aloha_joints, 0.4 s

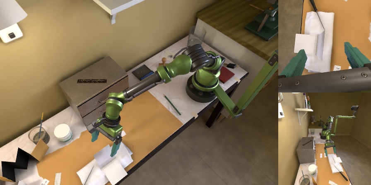R joints -30 44 -31 80 36 49 116, 581 152 110, 39 26 -88, 52 -85 -2, 94. Camera 566 492 921, -22 -53 -82, -93 37 0
[-0.529, 0.769, -0.538, 1.393, 0.634, 0.864, 2.017, 1.00]

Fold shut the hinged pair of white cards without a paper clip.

[-0.438, 0.700, -0.413, 1.576, 1.041, 0.678, 1.873, 0.57]
